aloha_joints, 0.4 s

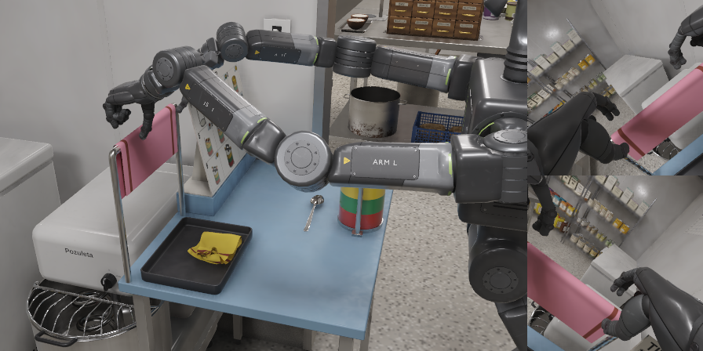R joints 95 11 -81 42 -118 48 -148, 762 -81 1177, 32 9 -94, 94 12 32, 50, tips 14 14 124, 24 79 125, 6 79 125, -10 40 66, -21 39 59. L joints 83 7 -34 43 35 -65 11, 752 118 1191, 25 -11 -96, -95 16 -27, 50, tips 15 -14 125, 24 -80 125, 6 -79 125, -10 -40 66, -21 -39 60. Torso joints 369. Base. Camera 160 1109 1642, 26 -85 -45, -96 -29 0
[1.451, 0.117, -0.598, 0.746, 0.608, -1.132, 0.188, 0.52, 0.015, -0.014, 0.125, 0.024, -0.080, 0.125, 0.006, -0.079, 0.125, -0.010, -0.040, 0.066, -0.021, -0.039, 0.060, 1.653, 0.186, -1.417, 0.735, -2.068, 0.841, -2.575, 0.52, 0.014, 0.014, 0.124, 0.024, 0.079, 0.125, 0.006, 0.079, 0.125, -0.010, 0.040, 0.066, -0.021, 0.039, 0.059, 0.369, 0.000, 0.000, 0.000]

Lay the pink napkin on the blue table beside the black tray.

[1.470, 0.060, -0.596, 0.561, 0.608, -1.015, 0.131, 0.52, 0.014, -0.014, 0.125, 0.024, -0.079, 0.125, 0.006, -0.079, 0.125, -0.010, -0.040, 0.067, -0.020, -0.039, 0.060, 1.626, 0.159, -1.423, 0.682, -2.073, 0.798, -2.589, 0.52, 0.015, 0.014, 0.124, 0.024, 0.079, 0.125, 0.006, 0.079, 0.125, -0.010, 0.040, 0.066, -0.021, 0.040, 0.059, 0.369, 0.000, 0.000, 0.000]
